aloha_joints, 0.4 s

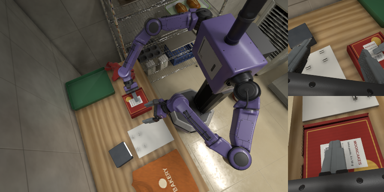R joints 97 10 33 62 35 -58 80, 572 -6 92, -12 76 -64, 99 16 0, 0. L joints 60 61 115 133 10 82 23, 536 161 268, 79 -16 -60, -35 -91 -22, 94. Torso joints 826. Base. Camera 555 398 1083, -4 -39 -92, -96 27 -7
[1.044, 1.073, 2.013, 2.317, 0.168, 1.423, 0.394, 1.00, 1.697, 0.180, 0.579, 1.078, 0.606, -1.014, 1.403, 0.00, 0.826, 0.000, 0.000, 0.000]

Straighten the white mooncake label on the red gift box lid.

[0.999, 1.217, 2.160, 2.284, 0.387, 1.258, 0.573, 1.00, 1.687, 0.203, 0.577, 1.140, 0.598, -0.957, 1.343, 0.00, 0.826, 0.000, 0.000, 0.000]
